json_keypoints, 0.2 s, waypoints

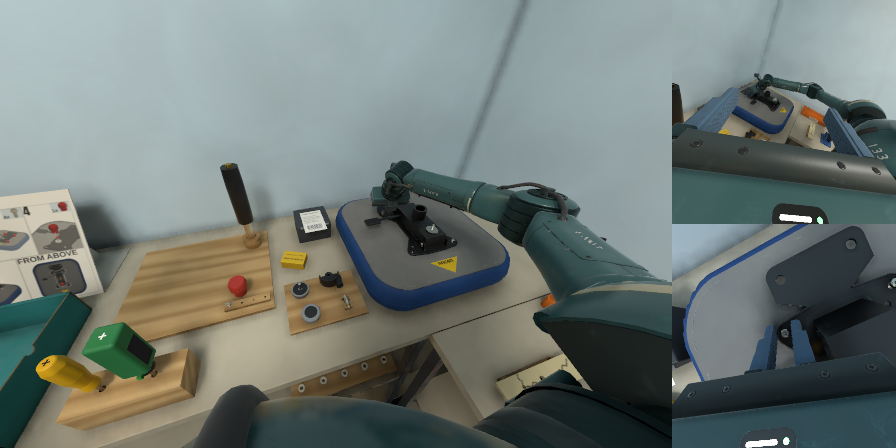R 656 -414 114, 47 -16 -87, -29 -96 2, 20. L 377 207 531, 25 -97 -7, -96 -25 15, 110. Base. Head -21 39. Camera 110 -30 569, 73 -27 -63, -35 -94 0
{"right": {"points": [599.7, -395.5, 218.3, 661.5, -395.4, 113.5, 650.1, -433.3, 114.2]}, "left": {"points": [347.2, 323.3, 539.4, 314.5, 190.8, 541.0, 438.7, 223.7, 521.0]}, "base": [0.0, 0.0, 0.000], "head": [-0.361, 0.680]}

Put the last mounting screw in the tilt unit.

{"right": {"points": [598.8, -382.1, 232.5, 660.2, -382.2, 127.5, 648.7, -420.0, 128.3]}, "left": {"points": [347.1, 323.1, 539.2, 314.5, 190.6, 540.8, 438.6, 223.6, 520.8]}, "base": [0.0, 0.3, 0.000], "head": [-0.360, 0.677]}
